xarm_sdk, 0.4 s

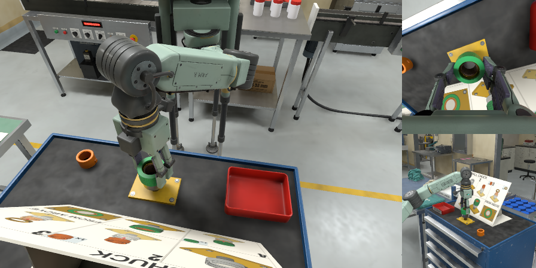R 798 -153 80, 0 0 -100, 55 83 0, 57. Base. Camera 1113 -79 504, -70 7 -71, 8 100 2
arm.set_servo_cartesian([798.1, -153.3, 80.4, -179.8, 0.0, 146.6])
arm.set_gripper_position(401)
base.move(0.0, 0.0, 0.0)

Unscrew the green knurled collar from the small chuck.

arm.set_servo_cartesian([798.1, -153.3, 80.3, -179.8, 0.0, 201.7])
arm.set_gripper_position(326)
base.move(-0.2, 0.1, 0.0)
